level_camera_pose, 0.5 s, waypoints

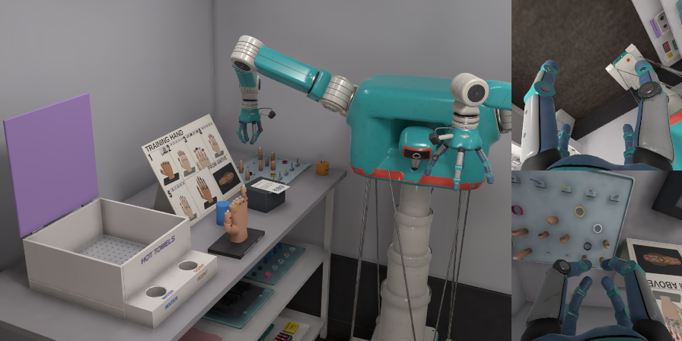R -22 764 2307, -1 100 -2, -90 -2 -44, 24, tips 0 -19 123, 19 0 123, 0 19 123, -19 0 123. L 494 572 1452, 0 100 0, -93 0 36, 126, tips 0 73 123, 73 0 123, 0 -73 123, -73 0 123. Base. Camera 921, 0 36 93, 100 0 0
R494691827499600498410498456024t500500500i500500500m500500500r500500500 L624643613500600500407500536126t500500500i500500500m500500500r500500500 B500500500

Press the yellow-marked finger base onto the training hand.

R483705828499600498412498453024r501500500 B500500501
